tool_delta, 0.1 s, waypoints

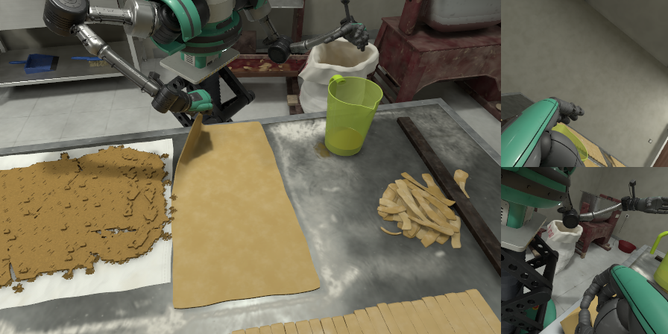R -173 690 981, -5 91 42, 80 -22 56, 0, tips 17 37 106, 19 50 109, 6 45 63, -10 43 56, -22 42 51. L 290 495 1094, -70 4 -71, -64 38 66, 96, tips 15 12 123, 21 -106 124, 4 -106 125, -13 -107 122, -28 -104 102. Camera 783, 0 70 72, 100 1 0

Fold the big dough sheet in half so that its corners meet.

R480544496495501524500t503516490i503485487m500500500r499500500l500500500 L500500500
